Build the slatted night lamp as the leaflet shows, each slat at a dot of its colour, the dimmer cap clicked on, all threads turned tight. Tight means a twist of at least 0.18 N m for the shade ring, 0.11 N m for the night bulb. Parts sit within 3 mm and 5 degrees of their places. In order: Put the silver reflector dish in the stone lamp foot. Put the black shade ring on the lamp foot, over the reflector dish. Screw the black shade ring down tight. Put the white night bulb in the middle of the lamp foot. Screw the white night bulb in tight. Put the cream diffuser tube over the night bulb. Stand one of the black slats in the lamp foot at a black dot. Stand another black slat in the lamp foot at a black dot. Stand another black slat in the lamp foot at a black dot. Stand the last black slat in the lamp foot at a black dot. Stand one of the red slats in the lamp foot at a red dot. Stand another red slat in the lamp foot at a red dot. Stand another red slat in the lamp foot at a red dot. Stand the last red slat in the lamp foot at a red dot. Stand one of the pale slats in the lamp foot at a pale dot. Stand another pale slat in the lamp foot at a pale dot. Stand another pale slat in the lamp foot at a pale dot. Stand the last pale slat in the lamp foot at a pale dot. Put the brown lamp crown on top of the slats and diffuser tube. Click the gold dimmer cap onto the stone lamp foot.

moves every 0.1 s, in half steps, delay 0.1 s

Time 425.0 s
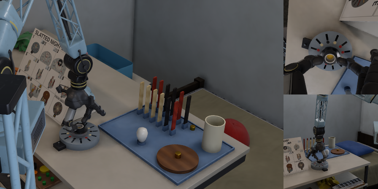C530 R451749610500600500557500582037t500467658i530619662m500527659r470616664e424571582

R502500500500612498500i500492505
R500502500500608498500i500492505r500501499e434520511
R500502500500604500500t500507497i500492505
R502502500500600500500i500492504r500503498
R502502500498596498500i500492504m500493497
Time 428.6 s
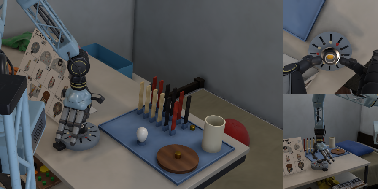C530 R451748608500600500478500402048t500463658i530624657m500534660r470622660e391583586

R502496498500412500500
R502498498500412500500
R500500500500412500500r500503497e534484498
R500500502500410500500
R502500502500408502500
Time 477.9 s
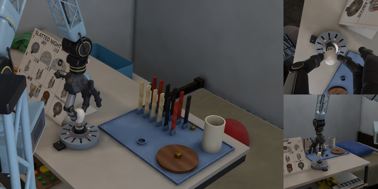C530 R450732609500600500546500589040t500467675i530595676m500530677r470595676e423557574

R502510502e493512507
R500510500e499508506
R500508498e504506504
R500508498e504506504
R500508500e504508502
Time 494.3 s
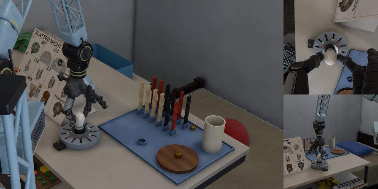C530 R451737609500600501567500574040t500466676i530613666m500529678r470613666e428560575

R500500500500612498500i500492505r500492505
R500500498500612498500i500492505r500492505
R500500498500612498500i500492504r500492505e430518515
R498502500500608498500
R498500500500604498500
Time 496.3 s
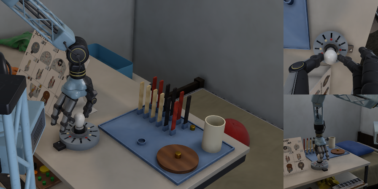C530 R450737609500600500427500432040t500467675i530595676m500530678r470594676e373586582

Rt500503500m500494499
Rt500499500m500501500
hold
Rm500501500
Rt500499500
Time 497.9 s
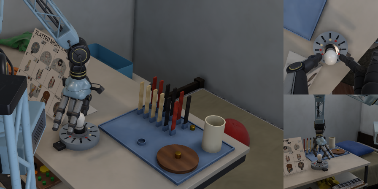C530 R451737609500600500471500404053t500461676i530624658m500537678r470624658e390573581

R500498498500408502500
R504498496500406502500
R500500498500406502500
R500500502500404500500
R500500500500400500500
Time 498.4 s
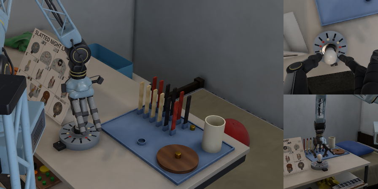C530 R450737609500600500554500416053t500461676i530625657m500537678r470624657e403567580

R500500500500396502500
R500500500500392502500
R502500500500390502500
R500498500500390502500
R500498500500390502500
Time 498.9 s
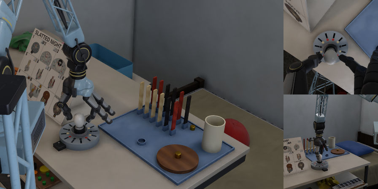C530 R451737609501600499600499499053t500461676i530624657m500537678r470624657e417562577

R500500500500388502500
R500500500500390502500
R500500500500422502500
R500500500500466502500
R500500500
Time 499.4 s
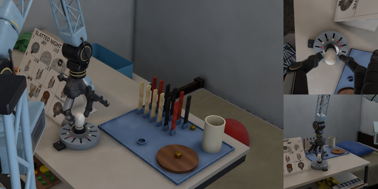C530 R450737609500600500559500581053t500461676i530624657m500537678r470624657e430560575

hold
hold
R500500500502502500500
R500500502
R502498502
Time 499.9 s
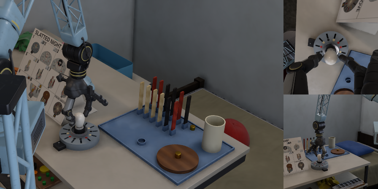C530 R450737609500600500557500582053t500461676i530624657m500537678r470624657e431560574

hold
hold
Rm500499499
Rt500504500m500495499
Rt500507500m500495500
Rt500510500
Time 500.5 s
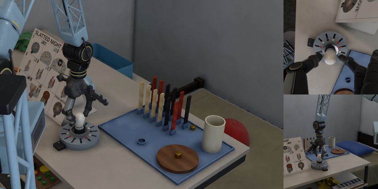C530 R451737610500600500557500582049t500462676i530624657m500535678r470624657e432560574

Rt500505500m500496500
Rt500499500m500495500
Rm500499500
Rt500504499i500499500m500496499r500499501
Rt500509498i500496503m500493498r500496504
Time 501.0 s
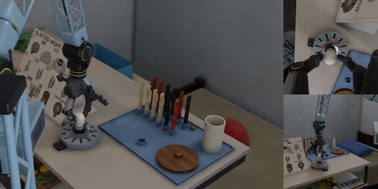C530 R451737610500600500557500582043t500464676i530624657m500531678r470624657e432560574

Rt500511498i500492506m500490497r500493506
Ri500492506m500490497r500491507
R500500502i500494504m500489497r500490508
R500500502500502500500i500497502r500493505
R500500502500530500500r500497502
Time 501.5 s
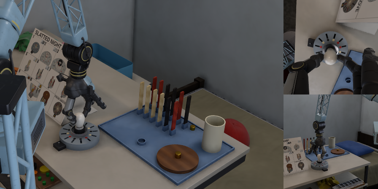C530 R451737609500600500557500582040t500467676i530607671m500530678r470611668e432560574

R502502500500570500500i500502499r500498501
R502502500500594498500r500497502
R500502500500602498500r500496502
R500502500500602498500
R502502500500602498500
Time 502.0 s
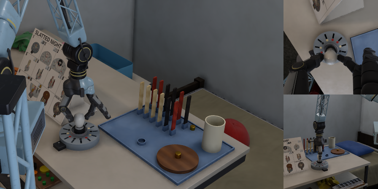C530 R451737609500600500597500526040t500467676i530608671m500530678r470606671e424561576

R500502500500602498500r500495502
R500502500500602498500r500494503
R500502500500602498500
R500502500500602498500r500494503
R500502500500600498500
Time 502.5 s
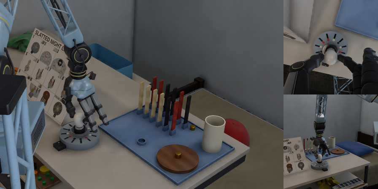C530 R451737609500600500578500437040t500467676i530608670m500530678r470599674e410564579

R500502500500596500500
R500502500498570500500e453524509
R500502500498532500500
hold
hold
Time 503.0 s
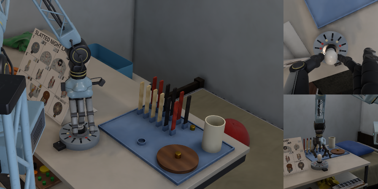C530 R450737609500600500528500404040t500468676i530608670m500531678r470596676e398569581

Rt500509497m500485496
Rt500511497m500483495
Rm500482495r500499500
Rt500511497
R500502500500504500500
R500502500500512500500
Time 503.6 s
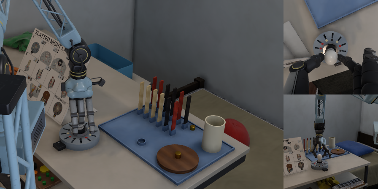C530 R450737609500600500529500404039t500468676i530608670m500531678r470595676e398569581

R500502500500522500500
R500502500500528498500
R500502500500528498500
R500502500500528500500
R502502500500528500500
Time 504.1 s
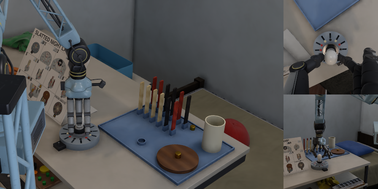C530 R450738609501600500511500401039t500468675i530608670m500531678r470595676e396570581

R502502500500528500500
R500502500500528500500
R500502500500528500500
R500502500500528500500
R500500500500528500500e479514504
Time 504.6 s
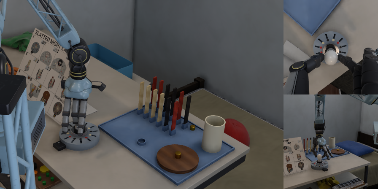C530 R451738609500600500486500401039t500468675i530608670m500530678r470595676e393572581

R502500500498526500500
R500500500498520500500
R500500502500514500500
R498500502500510500500
R498500502500510500500
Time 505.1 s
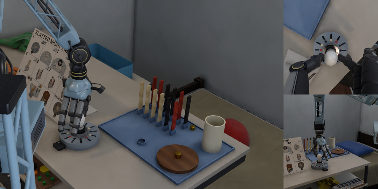C530 R451738609500600500467500405039t500469675i530608670m500531678r470595676e390575582

R498500502500510500500
R498498502500510500500
R500498502500510500500
R500500500500510500500
R500498500500510500500
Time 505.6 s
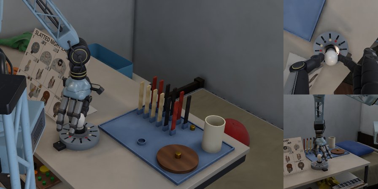C530 R451738609500600500460500408039t500469675i530608670m500531678r470595676e389575582

R500498500500510500500
R500498500500510500500
R500498500500512500500
R500500500500518500500
R500500500500496500500
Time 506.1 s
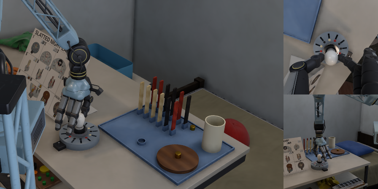C530 R451738609500600500452500412039t500469675i530608670m500531678r470595676e388576582

hold
hold
hold
hold
R500498500500510500500
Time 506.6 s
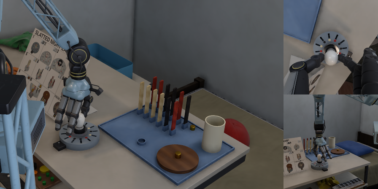C530 R451738609500600500453500412039t500469675i530608670m500531678r470595676e388575582

R500498500500518500500
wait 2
R502500500500502500500
hold
Rt500508498m500486496
Rt500503500m500495499
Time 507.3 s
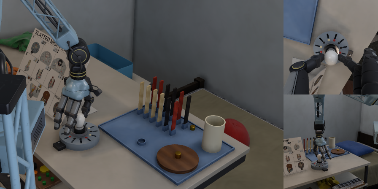C530 R451738609500600500447500416040t500468676i530608670m500532678r470595676e388576582

Rt500499500m500501500
hold
Rt500499500
Rt500499500m500500499
Rt500497500m500502500
Rt500492500i500505496m500506500r500510495
Rt500489500i500507495m500511500r500519489
Rt500487500i500513490m500511500r500520488
Rt500487500i500513490m500511500r500519487
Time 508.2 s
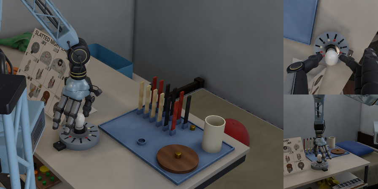C530 R451738609500600500446500416057t500460676i530610669m500540678r470606670e388576582

Rt500487500i500509493m500511500r500513490
Rt500488500i500505496m500511500r500508494
Rt500491500i500504496r500505496
Rm500504500r500503498
Ri500503497
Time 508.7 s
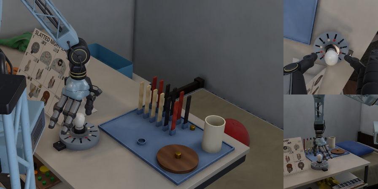C530 R451738609500600500446500416088t500444676i530621660m500555678r470623658e388576582

R500496498i500503497
R500480498
R500460500
R506436501i500503497
R512422499e483454472
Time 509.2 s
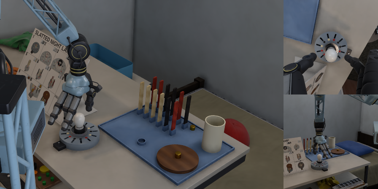C530 R451732609500600500446500416089t500443676i530620661m500555678r470624657e387573581

R528418499i500503497
R545426497i500503497
R567442497i500503497
R581458497i500503497
R597478494
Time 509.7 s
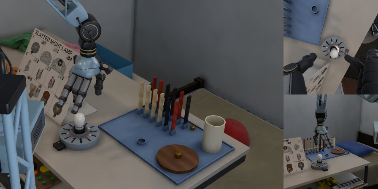C530 R463713609500600500446500416089t500443676i530617664m500555678r470624657e388561575

R607492495
R619500495e580526525
R625502493500498500500i500506495e584532523
R625504493
R625504493
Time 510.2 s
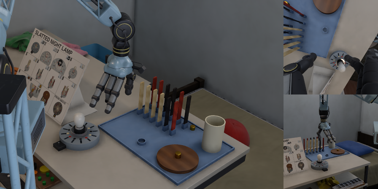C530 R493712607500600499447499415089t500443676i530616664m500555678r470624657e408566580

R625502493i500505496
R625502493502498500500i500505496
R625502493i500505496e592538506
R626504491i500504496
R625504493500500498500
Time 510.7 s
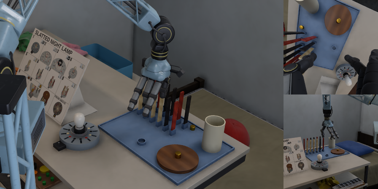C530 R527713605499600500448499415089t500443676i530622659m500555678r470624657e433575583

R625504493
R626506491502498498500
R626508491
R623512493e597562480
R617516494
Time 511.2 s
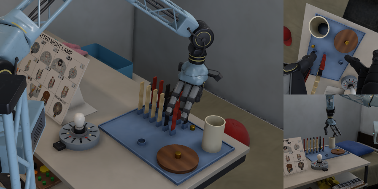C530 R560714603500600499449499414090t500443676i530624657m500555678r470624657e459588580

R601522497
R581526497
R549530497
R522530500
R506518501
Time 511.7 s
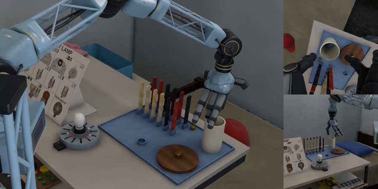C530 R582721602500600500449499414090t500443676i530624657m500555678r470624657e479604574

R500506500
R498500500500500500500
hold
hold
R500512500
R502524500
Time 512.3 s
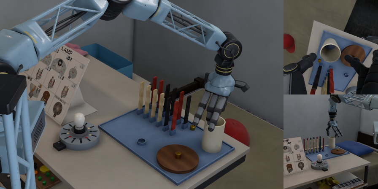C530 R582723602500600500449500414090t500443676i530624657m500555678r470624657e481606573

R502534500
R502534500
R500530498
R500524498
R502514500
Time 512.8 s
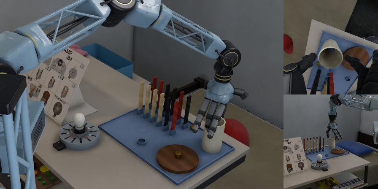C530 R582731602500600500449500414090t500443676i530624657m500555678r470624657e482611573

R500504500
hold
hold
Rt500502500m500498500
Rt500505500m500495500
Rt500509500m500491500
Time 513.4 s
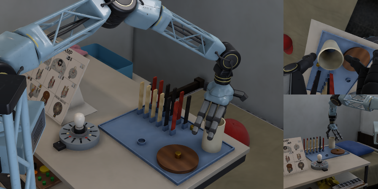C530 R582732602500600500449500414089t500443676i530624657m500555678r470624657e483612573

Rt500511500m500489500
Rt500502500i500499501m500496500
Rt500505500i500495504m500492499r500497503
Rt500509499i500493506m500486498r500493506
Rt500510499i500492506m500485498r500493506
Rt500512499i500492506m500484498r500492506
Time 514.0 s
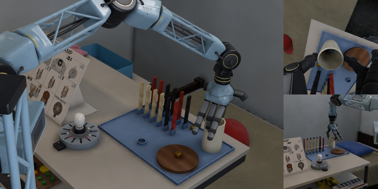C530 R582732602500600500449500414074t500450676i530621660m500547678r470622659e483612573

Ri500492506r500492506
R500496500i500492505r500492506
R500480500i500492505r500492505
R496464500i500492505r500492505e487478505
R478454500500498500500i500492505m500483498r500493504e470464513
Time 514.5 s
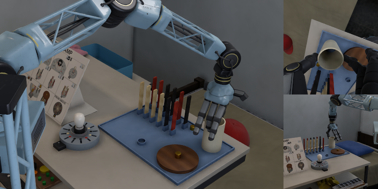C530 R582731602500600500449500414073t500451676i530609669m500547678r470610668e483611573

R456452501500496500500i500492505r500493504
R425452506500492500500i500491504r500493504
R401456505500490500500
R385462508498488500500i500495502r500496502
R377466507498484502500
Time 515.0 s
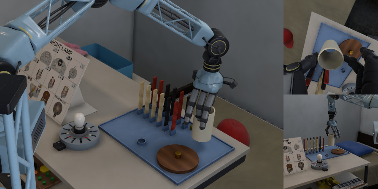C530 R568719603500600501453501412073t500451676i530596675m500547678r470600674e469595578

R375470507498482502500e402432516
R375474507498480502500e402438510
R372476508498480502500r500498500e405440504
R373478507498480502500e408440498
R373478507498478502500e410442492
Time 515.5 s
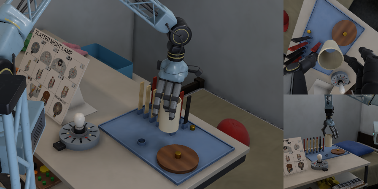C530 R535712605500600500468501405073t500451676i530595676m500547678r470597676e443576581

R373480507498478502500r500499501e411446486
R372480508498478502500e411448482
R373478507498478502500e414452481
R373478507498478502500
R375480507498480502500
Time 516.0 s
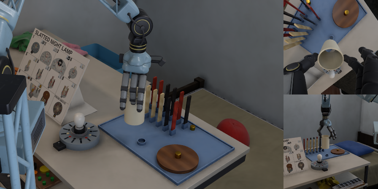C530 R501706606500600500488500401073t500451676i530595676m500547678r470595676e419561577

R374480509500482502500
R375480507500482500500
R379480505498484500500
R387482506498486502500
R409490506498490502500e440484476
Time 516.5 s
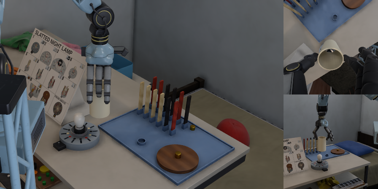C530 R467701608500600499505499400073t500451676i530595676m500546678r470595677e397549568

R433500503500494502500e455494485
R458522502e478508502
R478544502e498522518
R494568501e513538534
R500578500e522546541
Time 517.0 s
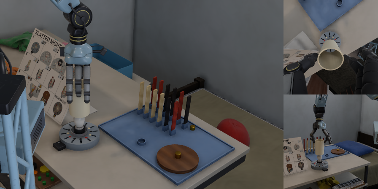C530 R451705609500600499510499401073t500451676i530595676m500546678r470595677e388549566

R500570500e522540535
R500550500
R500526498
hold
hold
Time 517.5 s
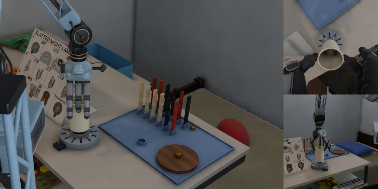C530 R451720609499600499510499401073t500451676i530595676m500546678r470595677e392559573

R500498500
hold
R500504502498500500500
R500508502
R500510502498500500500
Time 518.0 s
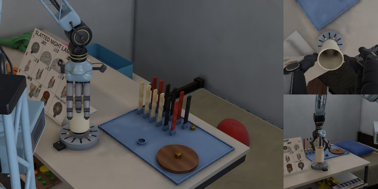C530 R451721609499600498510498401073t500451676i530595676m500546678r470595677e392559574

R502510500
R500508500
R500508500
R500508500
R500510500
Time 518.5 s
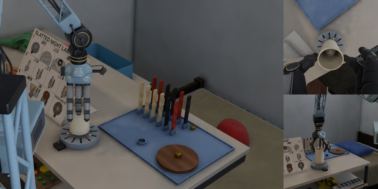C530 R451723609500600498510498401073t500451676i530595676m500546678r470595677e392561575

R500508500
R500508500
R500508500
R502510498
R502508498
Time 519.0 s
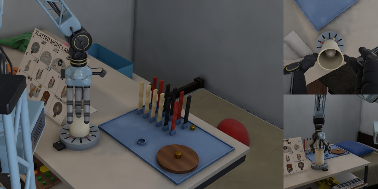C530 R451726609500600498510498401073t500451676i530595676m500546678r470595677e393563576

R500502500
R500500500
R500500500
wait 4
Rt500509499m500487499
Rt500503500m500495500
Rt500499500m500501500
R500500500
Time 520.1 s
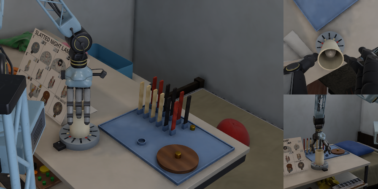C530 R451727609500600498510498401075t500450676i530595676m500548678r470595677e393564577

Rt500499500
Rt500499500m500501500
Rt500497501m500502500
Rt500489501i500509496m500507500r500508496
Rt500484501i500519490m500509500r500517491
Rt500484500i500520489m500511500r500521487
R500498500t500489499i500517488m500508500r500519487
R500484500i500512490r500514489
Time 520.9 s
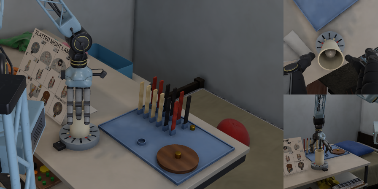C530 R451727609500600498510498401101t500434677i530613667m500559678r470612667e393564577

R500468500i500509492r500509492
R500458500t500500499i500507495r500505495
R500458500t500501499i500504497
R500474500t500502500r500502498
Rt500502500
